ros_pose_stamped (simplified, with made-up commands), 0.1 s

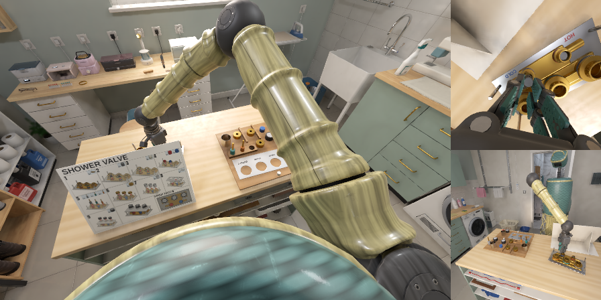R 741 135 943, 0 -1 -100, 86 51 0, 16. Base. Head -16 50. Camera 124 -21 1615, 62 -17 -77, -27 -96 0
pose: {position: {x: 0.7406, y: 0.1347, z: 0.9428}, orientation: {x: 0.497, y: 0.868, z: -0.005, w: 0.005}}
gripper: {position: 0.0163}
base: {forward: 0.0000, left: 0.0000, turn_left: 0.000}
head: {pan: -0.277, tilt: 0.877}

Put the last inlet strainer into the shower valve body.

pose: {position: {x: 0.7409, y: 0.1347, z: 0.9341}, orientation: {x: 0.497, y: 0.868, z: -0.005, w: 0.005}}
gripper: {position: 0.0107}
